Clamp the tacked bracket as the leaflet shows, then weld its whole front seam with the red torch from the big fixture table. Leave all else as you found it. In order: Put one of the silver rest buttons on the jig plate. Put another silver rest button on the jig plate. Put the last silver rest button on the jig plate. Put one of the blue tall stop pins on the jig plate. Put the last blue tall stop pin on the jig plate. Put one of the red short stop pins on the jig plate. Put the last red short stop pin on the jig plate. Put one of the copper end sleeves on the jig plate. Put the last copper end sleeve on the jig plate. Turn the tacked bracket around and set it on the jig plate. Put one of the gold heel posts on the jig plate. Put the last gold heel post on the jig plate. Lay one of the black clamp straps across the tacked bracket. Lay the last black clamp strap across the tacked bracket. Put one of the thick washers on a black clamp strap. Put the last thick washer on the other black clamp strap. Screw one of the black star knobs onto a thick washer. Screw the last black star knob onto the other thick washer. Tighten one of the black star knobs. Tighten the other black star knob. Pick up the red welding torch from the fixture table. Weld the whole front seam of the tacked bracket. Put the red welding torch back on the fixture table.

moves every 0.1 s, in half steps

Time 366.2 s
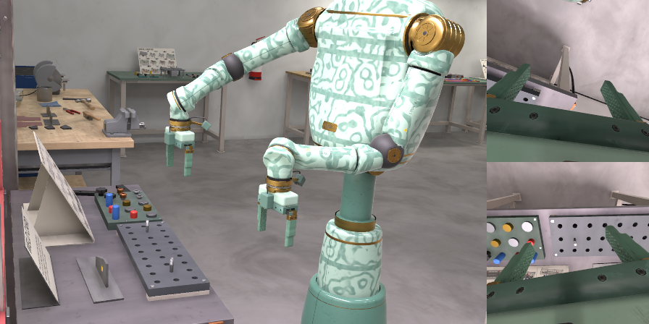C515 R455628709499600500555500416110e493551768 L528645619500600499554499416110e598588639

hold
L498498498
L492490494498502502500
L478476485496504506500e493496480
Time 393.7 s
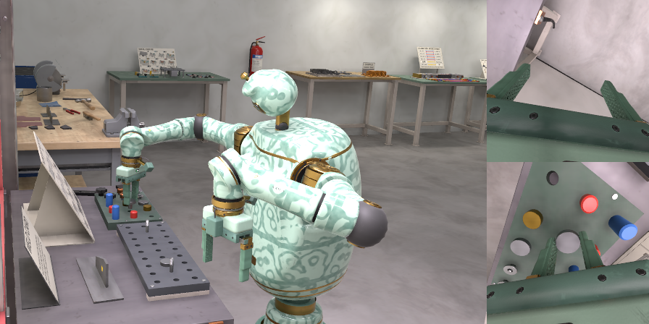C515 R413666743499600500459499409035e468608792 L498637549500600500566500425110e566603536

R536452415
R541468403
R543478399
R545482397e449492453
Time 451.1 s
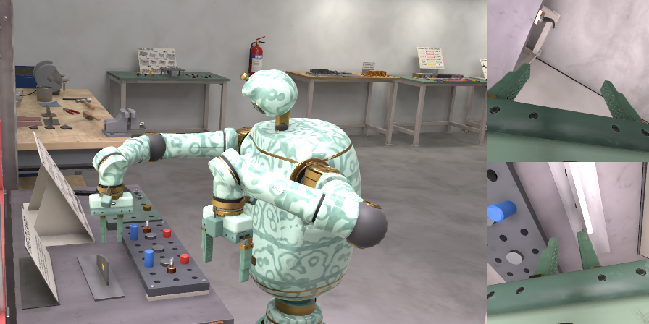C515 R418662636501600500405501467030e434610709 L498637549500600500566500425110e565603536

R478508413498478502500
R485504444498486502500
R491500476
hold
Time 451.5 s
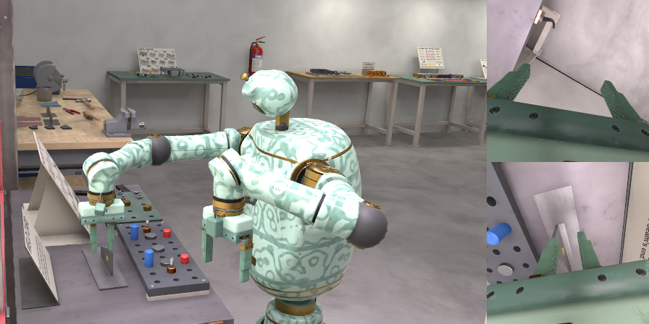C515 R415662626501600500409501460030e440609694 L498637549500600500566500425110e565603536

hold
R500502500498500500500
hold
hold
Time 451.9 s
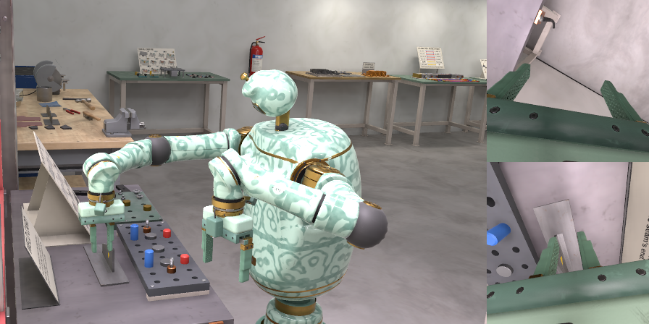C515 R415663626501600499409500459030e439610694 L498637549500600500566500425110e565603536

R501494526
R499492552e478504559
R496490580e472506589
R495494596500500502500e473506603
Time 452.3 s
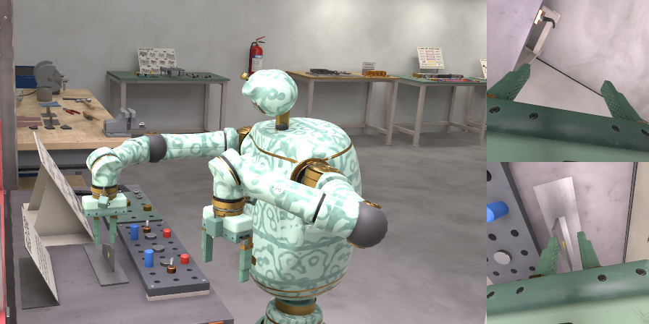C515 R414661638500600499409499460030e436610705 L498637549500600500566500425110e566603536

R496502586
R498510564500500500500
R501508534
R502504514
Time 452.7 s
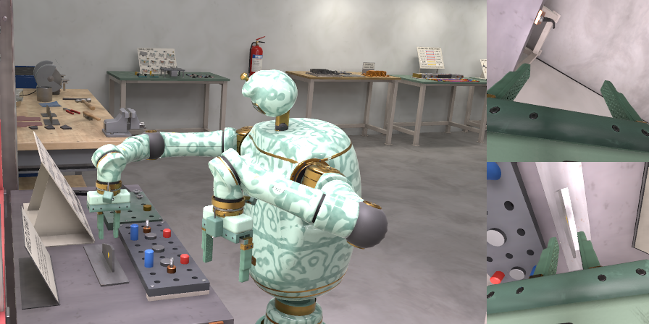C515 R414663649499600498409498459030e433612720 L498637549500600500566500425110e565603536

hold
hold
R500508502502500500500
R500520502504500502500
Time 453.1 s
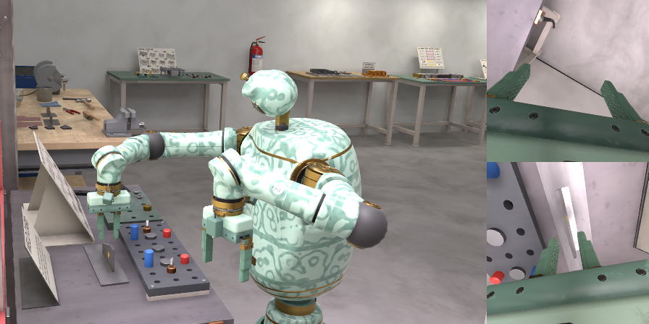C515 R414664650499600499409499460030e433612720 L498637549500600500566500425110e565603536

R500534500
R500542500
R502548502
R500546502
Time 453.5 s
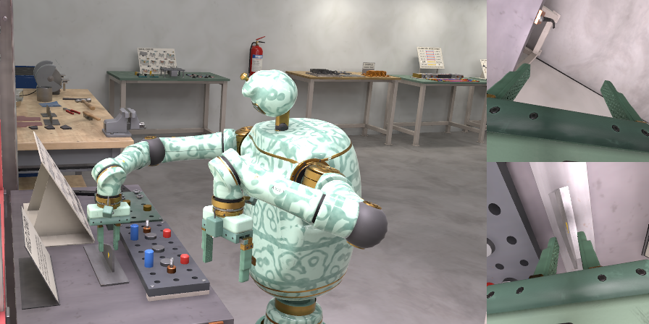C515 R414673650499600500409499460030e433616720 L498637549500600500566500425110e565603536

R500544500
R500538500
R502524500
R500506500500500500470
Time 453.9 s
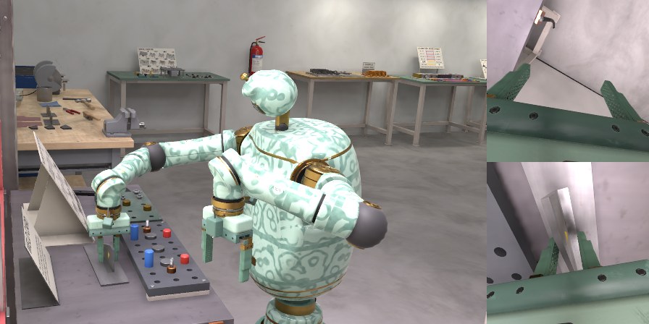C515 R414680649499600500409499459030e434621719 L498637549500600500566500425110e565603536

hold
R502498502
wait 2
R500492502
R500478500
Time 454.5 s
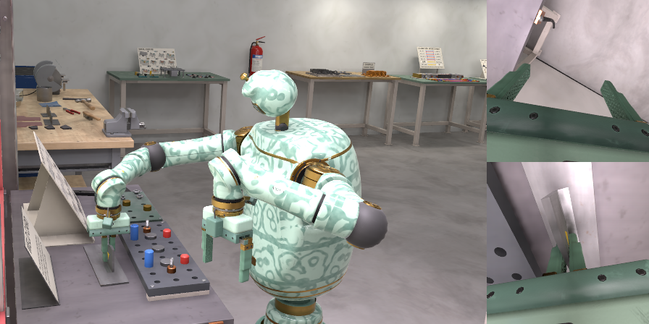C515 R414680649499600501409499460006e434621719 L498637549500600500566500425110e565603536

R500440500
R502398498
R508370500498506502500e496438506
R516378504498520502500e498446508
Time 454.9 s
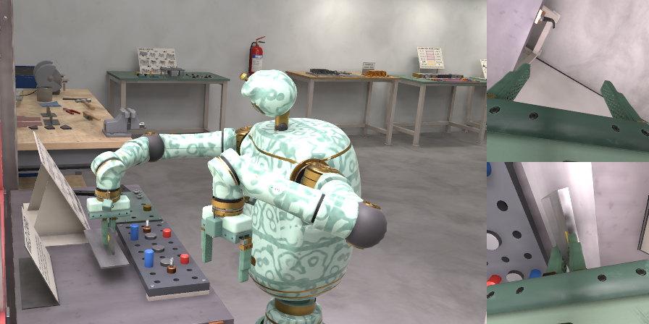C515 R414664650499600501408500461006e433612720 L497637549500600500566500425110e565603536

R522420507498550502500e498470510
R528462509500580500500e498498512
R532484509500594500500e498512510
R536488511500596500500
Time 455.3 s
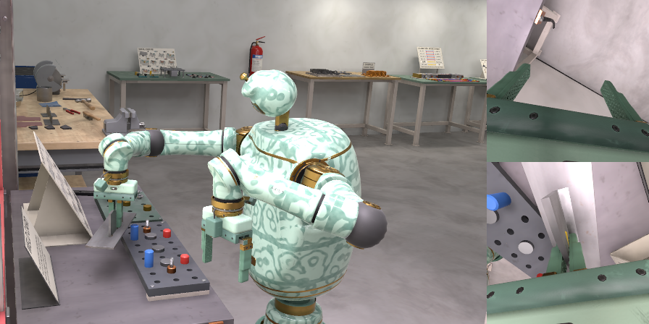C515 R419655651500600501401500513005e433610722 L497638549500600500566500425110e565603536

R538488513502596502500
R536490511502594500500
R534492511500594500500e502516510
R534492511500596500500e500506514
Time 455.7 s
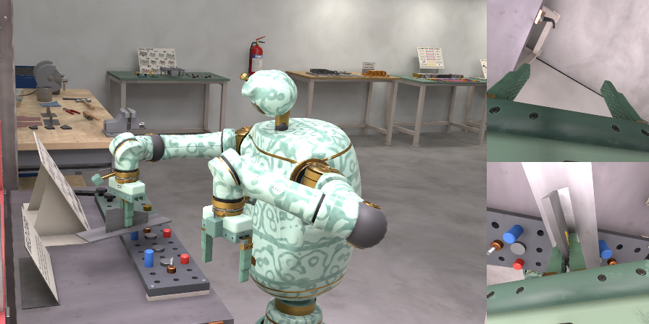C515 R427654654501600500435500576005e433615724 L497637549500600500566500425110e566603536

R536490513502594500500e500502512
R538492511502594500500e500504510
R536492511502594500500e500502510
R534492513502594500500e500502510
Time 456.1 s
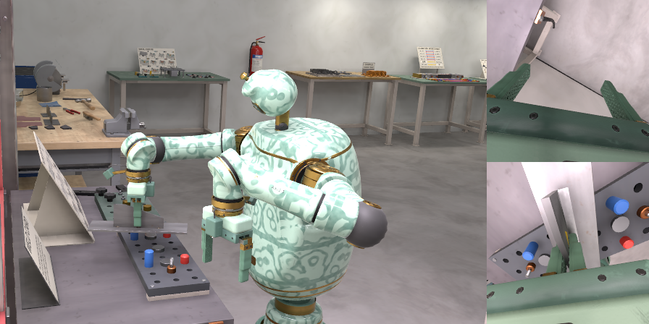C515 R434655656501600499502501600006e433617727 L497637549500600500566500425110e566603536

R534492513502594500500e500500510
R536494511500594500500e500498508
R536498511502596500500e500502506
R532500511502594500500e500504506
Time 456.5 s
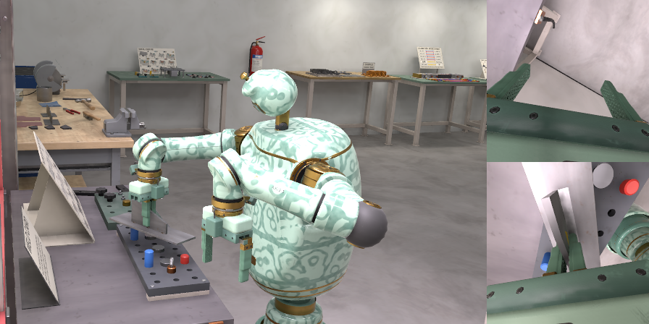C515 R441655658500600499568501573006e434619729 L497637549500600500566500425110e566603536

R526500509502576500500e498500508
R518500508500558500500e500500504
R510498504500532500500e500498502
Re500496500
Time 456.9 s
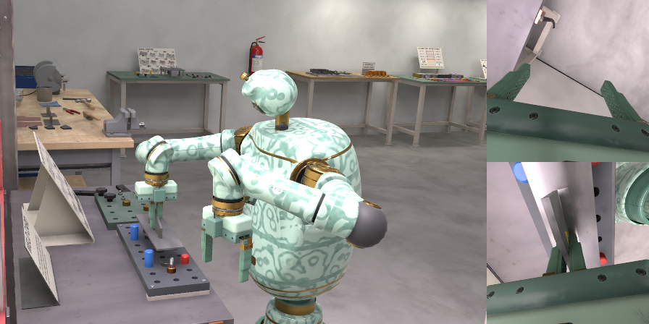C515 R445657659499600498593502536006e434620730 L497637549500600500566500425110e566603536

R504490502
hold
R502492500
R504498498
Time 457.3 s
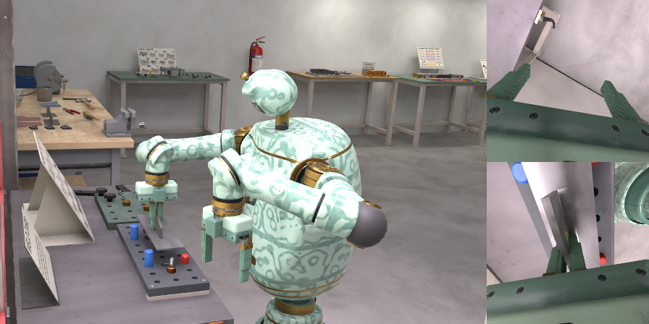C515 R445657659499600498593501536006e434620730 L497637549500600500566500425110e566603536

R506506498
R506512498498500498500
R504514500496500498500
R502518502496500498500
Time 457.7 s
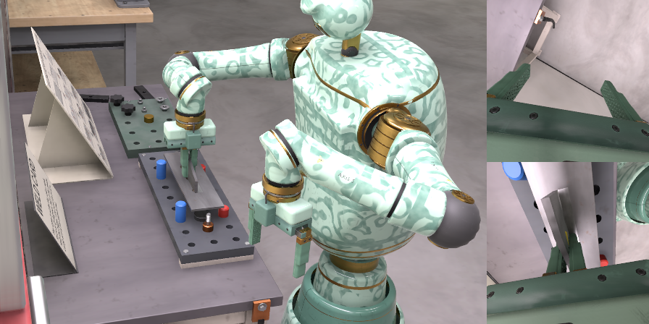C528 R484725639500600497595501530006e478687711 L529701526500600500561500421110e596666510

R502518502496500498500
R502516502
R500510502
R501502506
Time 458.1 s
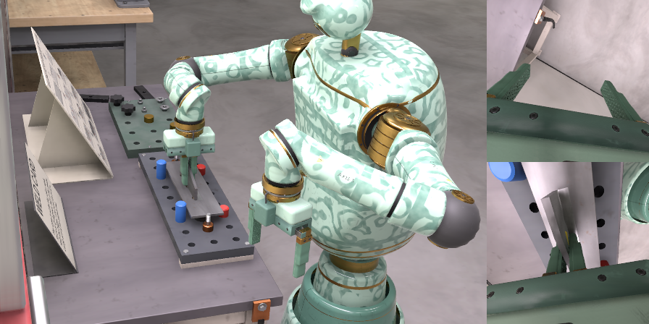C528 R484730639500600495595501530006e479691713 L529701526500600500561500421110e596666510

R499496510
R501496508502500500500
R502498502506500501500
R502500500
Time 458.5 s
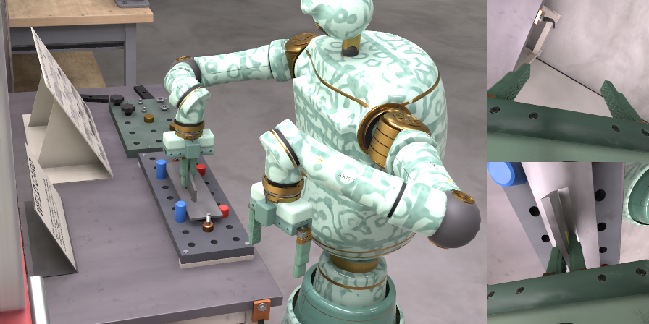C528 R484732640500600497595501530006e479691713 L529701526500600500561500421110e596666509

R502498500504498500500
hold
R502492500
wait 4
R506490501
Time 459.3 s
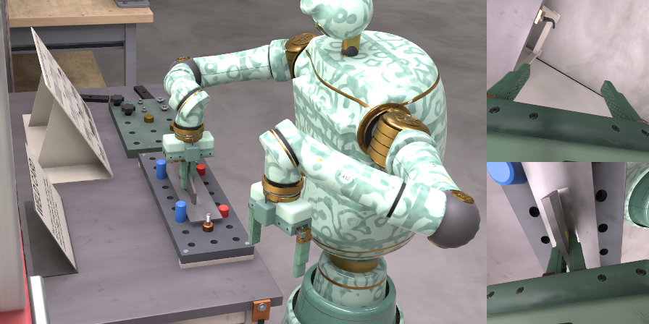C528 R484733640500600498595501531006e479691712 L529701526500600500561500421110e596666510

hold
hold
hold
R504498502500500500520
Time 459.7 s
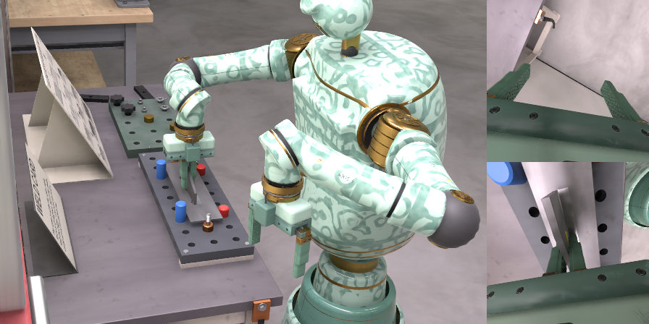C528 R484732640499600498595501530006e479691712 L529701526500600500561500421110e596666510

hold
hold
R500502500
R500488500
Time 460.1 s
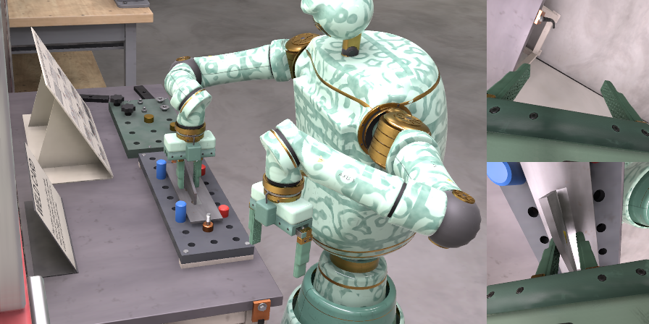C528 R484732640499600498595501530026e479691712 L529701526500600500561500421110e596666510

R502460500
R500430502500498500516
R499404508
R495414535500496500500
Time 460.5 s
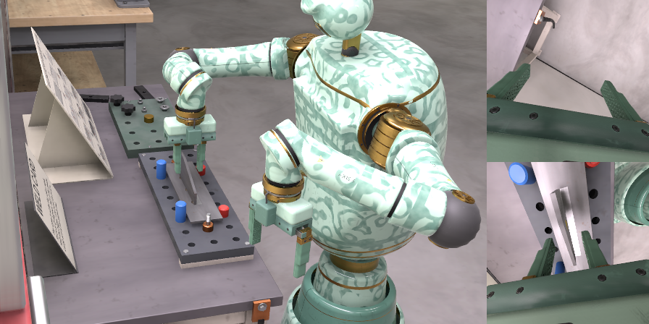C528 R484719641499600498595501531042e477682712 L529701526500600500561500421110e596666510

R489454577500488500500
R484490610502484500500
R482506618502482500500
R482516618502482500500
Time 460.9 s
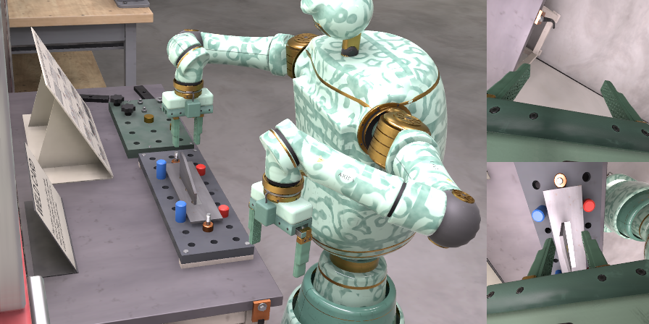C528 R481714661499600498591502541042e481678732 L529701526500600500561500421110e596666510

R482524618502482498500
R484528616502482498500
R484530616502482500500
R482530616502482502500
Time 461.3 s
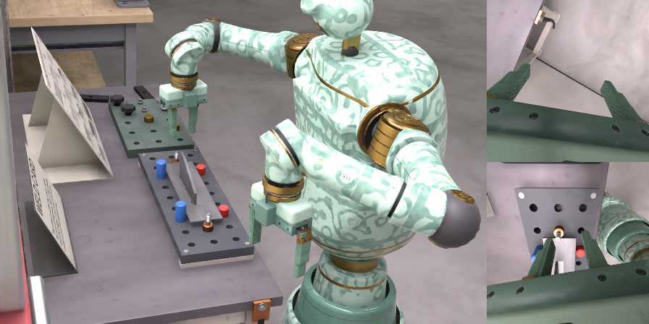C528 R477719685499600499585501553042e496677755 L529701526500600500561500421110e596666510

R482528614502482500500
R484528612502482500500
R484528614502482502500
R482530614500482502500
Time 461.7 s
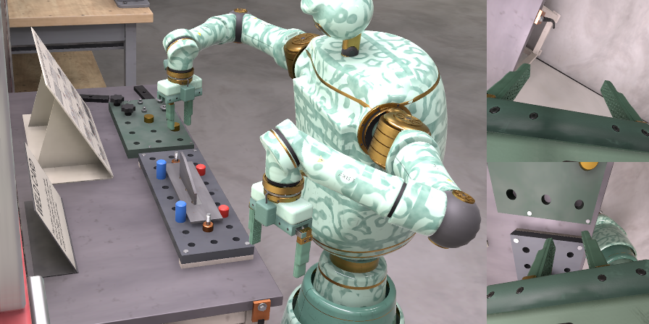C528 R474726710499600500577501564042e514674770 L529701526500600500561500421110e596666510

R482530612500482500500
R485530600502484500500
R489528579502486502500
R492520549
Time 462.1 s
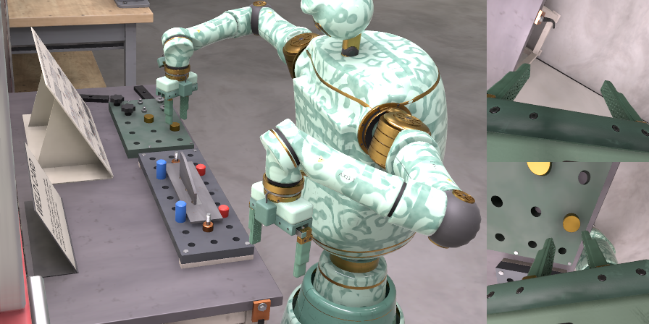C528 R471732730499600500568501573042e527670776 L529701526500600500561500421110e596666510

R498508522
hold
hold
hold
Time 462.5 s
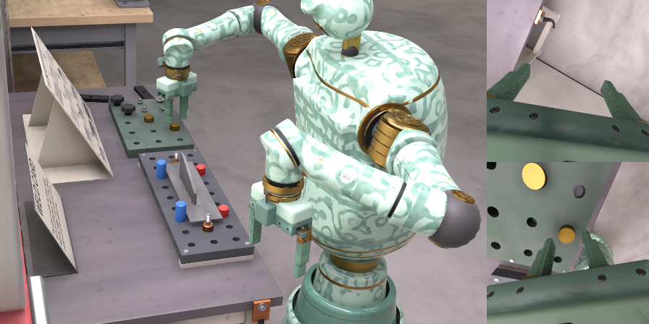C528 R470734733499600500568501573042e529669777 L529701526500600500561500421110e596666510

hold
R500500500500498500500
R498500498
hold
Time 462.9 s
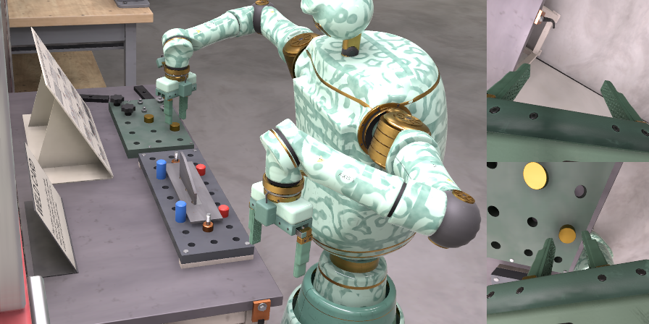C528 R470734733499600500567501574042e528670777 L529701526500600500561500421110e596666510

hold
R500498500
hold
R500500500
R498508502
R498516502
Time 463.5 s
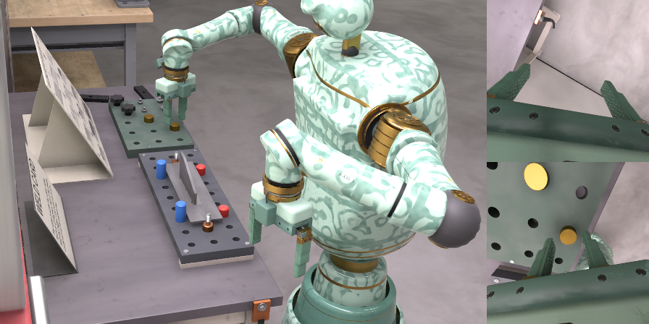C528 R469735733499600500567501574042e528670777 L529701526500600500561500421110e596666510

R498526502
R500530500
R500520500
R500506500500502502460
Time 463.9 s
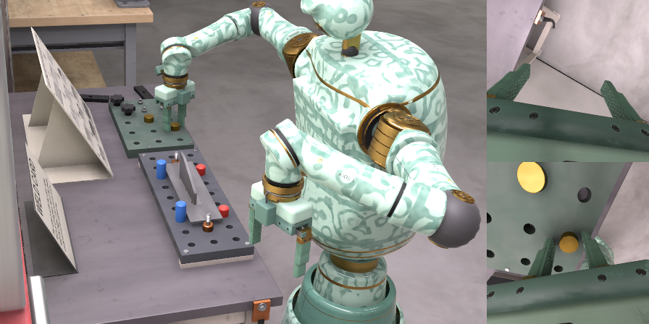C528 R469740733499600500567501574042e527671776 L529701526500600500561500421110e596666510

R502500500500502500460
R502498502500500500460
R500500500500500500490
R500496500500500500490
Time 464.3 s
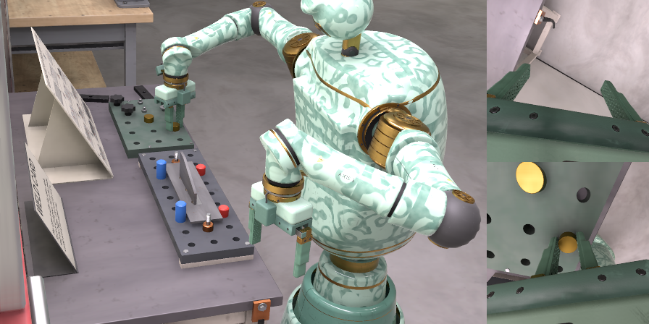C528 R469740733499600500568501573027e527671776 L529701526500600500561500421110e596666510

R500478500500500500490
R502456496
R507442471500496500500
R515440440500492500500
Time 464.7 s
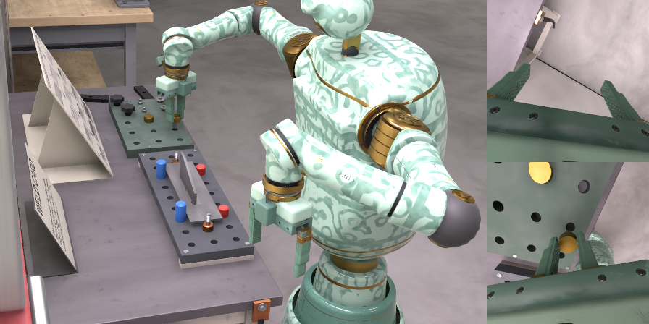C528 R470730729498600500566501575027e527670776 L529701526500600500561500421110e596666510

R520452412500492500500
R525468395500490498500
R526476387500488498500
R526476387498488498500e421518453
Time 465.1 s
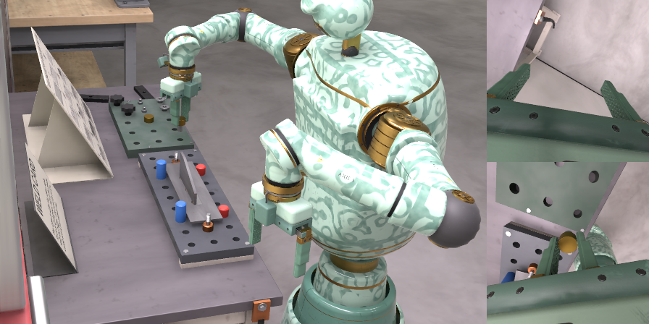C528 R475724707498600500561501580027e515674771 L529701526500600500561500421110e596666509

R526474389498488500500e419512443
R528474389500488500500e413510429
R528476387500488500500
R526476387498488498500
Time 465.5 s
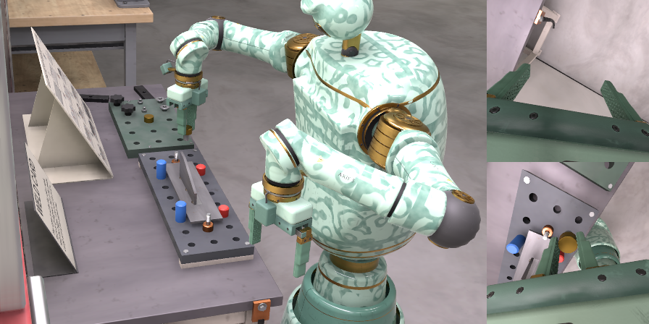C528 R481718683498600500553501585027e496676756 L529701526500600500561500421110e596666510

R526476389498488498500
R526476389498488500500
R526480389498488500500
R526484387498488500500
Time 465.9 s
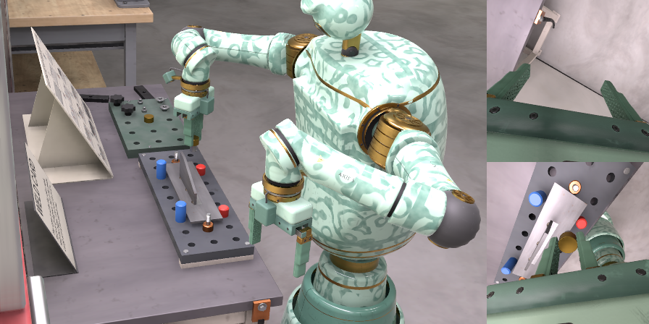C528 R486714659499600500546501589027e482676733 L529701526500600500561500421110e596666510

R526494387500490500500
R528504387498488500500
R528510387498488500500
R528510387498488500500
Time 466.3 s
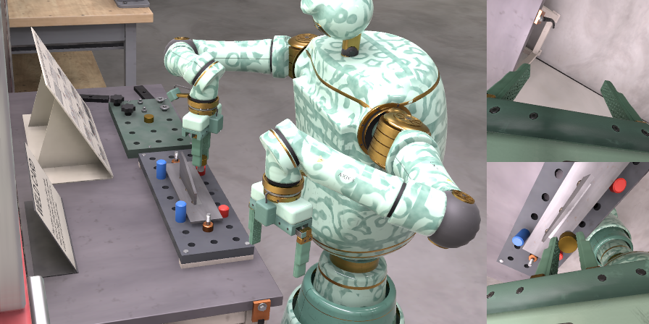C528 R492715635499600500538500592027e476676707 L529701526500600500561499421110e596666510

R526510385498488500500
R526510385498488500500
R526510385498490500500
R526512387496490500500
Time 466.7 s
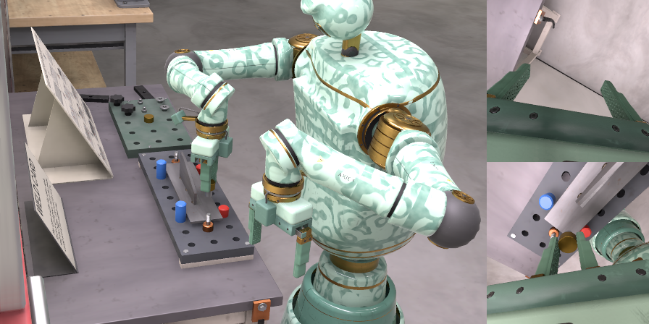C528 R498717610499600501530500595027e478675682 L529701526500600500561500421110e596666510

R525532395496488500500
R520552410496488500500
R514560434498490500500
R506552459498494500500
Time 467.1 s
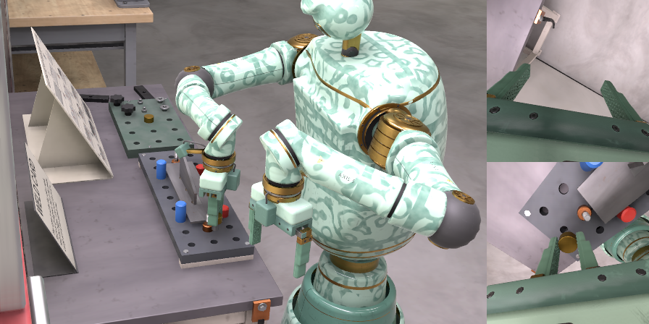C528 R502727593499600500523500597027e486679665 L529701526500600500561500421110e596666510

R502532482498496500500
hold
hold
hold
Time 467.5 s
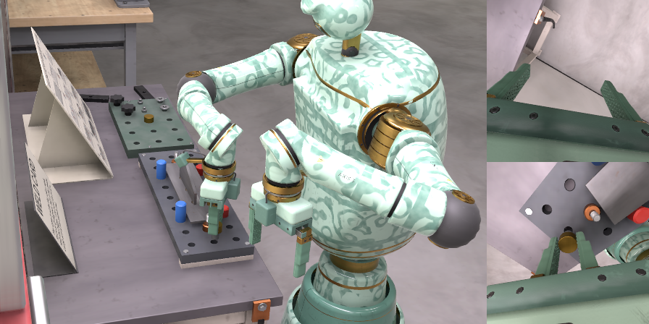C528 R502730592499600499522501598027e487682663 L529701526500600500561500421110e596666510

hold
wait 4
R498506502
R498514504e500518504
R500518502
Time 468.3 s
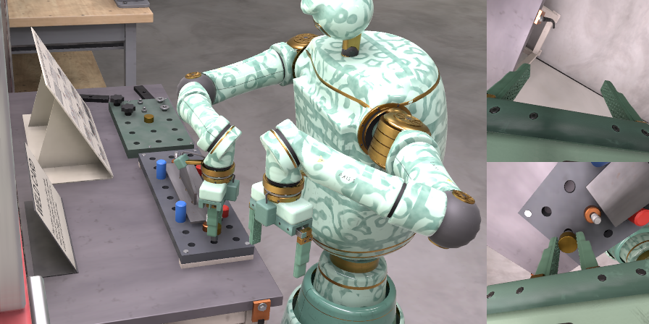C528 R501732592499600499522501598027e487683664 L529701526500600500561500421110e596666509

R500520502
R500526500
R500528500
R502518502
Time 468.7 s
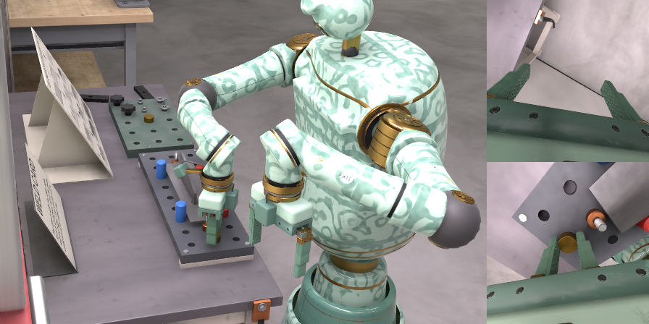C528 R501737592499600499522501598027e487687664 L529701526500600500561500421110e596666509

R502506502
hold
hold
R500504502500500500513
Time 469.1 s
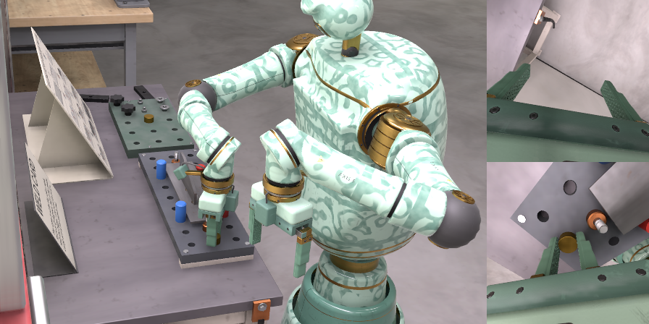C528 R501738592499600499522501598029e487687664 L529701526500600500561500421110e596666509

hold
hold
hold
R502482500
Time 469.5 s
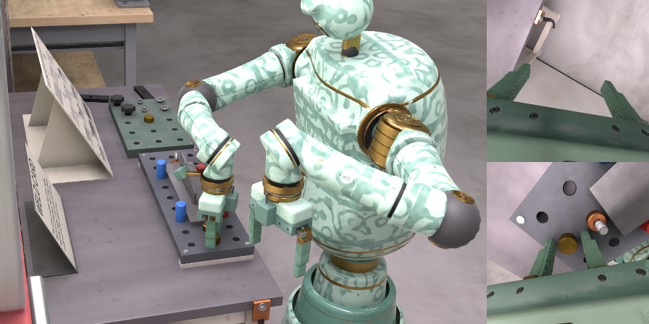C528 R501738592499600499522501598040e487688664 L529701526500600500561500421110e596666509

R502454500
R495430514500500500503
R487420539
R476432570
